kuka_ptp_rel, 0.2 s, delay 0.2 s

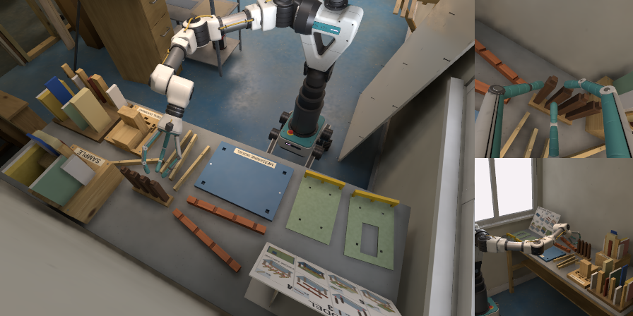R joints 96 46 -80 69 -116 47 -64, 904 -274 179, 81 6 -59, 8 -100 0, 46, tips 0 -29 200, 25 15 200, -25 15 200. Torso joints 249. Base. Camera 1097 206 927, -43 -30 -85, -51 86 -5

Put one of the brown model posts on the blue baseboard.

; hold
